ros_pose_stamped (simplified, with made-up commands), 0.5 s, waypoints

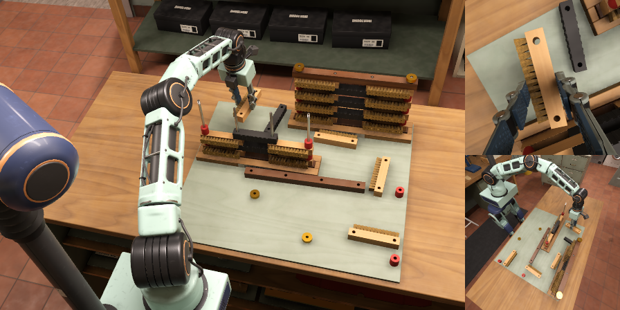R 745 38 961, 16 -3 -99, -19 -98 0, 39. Base. Camera -403 -382 2131, 60 26 -76, 27 -96 -11
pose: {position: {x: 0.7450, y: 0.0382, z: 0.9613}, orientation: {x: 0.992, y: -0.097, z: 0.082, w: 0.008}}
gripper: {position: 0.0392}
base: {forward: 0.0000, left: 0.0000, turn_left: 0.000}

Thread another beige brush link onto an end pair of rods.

pose: {position: {x: 0.7002, y: -0.0139, z: 1.0734}, orientation: {x: 0.972, y: 0.220, z: 0.076, w: -0.017}}
gripper: {position: 0.0300}
base: {forward: -0.0001, left: 0.0001, turn_left: 0.000}
